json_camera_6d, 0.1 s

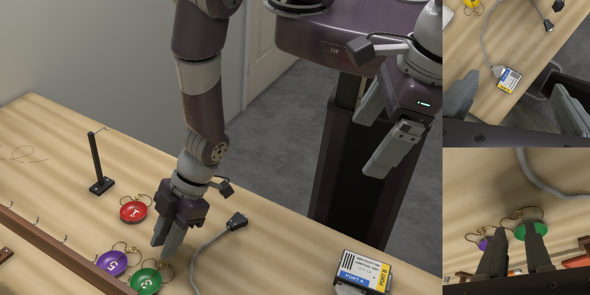R -108 185 852, -37 87 32, 63 49 -60, 25. L 204 -9 617, -27 68 68, 8 -69 72, 94. Base. Camera 729, 1 -78 -63
{"right": {"position": [-0.108, 0.185, 0.852], "rotation": [0.679, 0.017, 0.734, 0.635, 0.489, -0.598], "gripper": 0.025}, "left": {"position": [0.204, -0.009, 0.617], "rotation": [-0.960, -0.249, -0.124, 0.084, -0.686, 0.722], "gripper": 0.094}, "base": [0.000, 0.000, 0.000]}

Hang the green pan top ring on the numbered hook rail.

{"right": {"position": [-0.109, 0.187, 0.852], "rotation": [0.679, 0.016, 0.734, 0.635, 0.489, -0.598], "gripper": 0.025}, "left": {"position": [0.204, -0.009, 0.617], "rotation": [-0.961, -0.249, -0.124, 0.084, -0.686, 0.723], "gripper": 0.094}, "base": [0.000, 0.000, 0.000]}
